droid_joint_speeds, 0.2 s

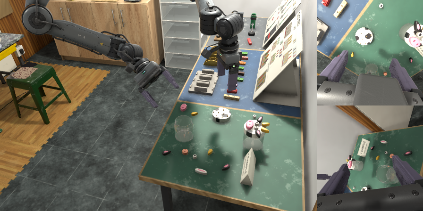R joints 20 26 -102 92 50 -29 -100, 345 19 207, 75 43 -50, 5 -79 -61, 94. L joints -18 3 -8 108 42 -90 57, 313 259 204, 0 0 -100, 100 2 0, 94. Torso joints 711. Base. Camera 1169 -88 806, -79 8 -61, 17 98 -9

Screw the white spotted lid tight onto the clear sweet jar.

[-0.11, -0.42, -0.55, -0.75, 0.86, 0.62, -1.52, 0.00, -0.13, -0.08, 0.00, 0.04, 0.35, 0.13, 0.42, 0.00, 0.000, 0.000, 0.000, 0.00]
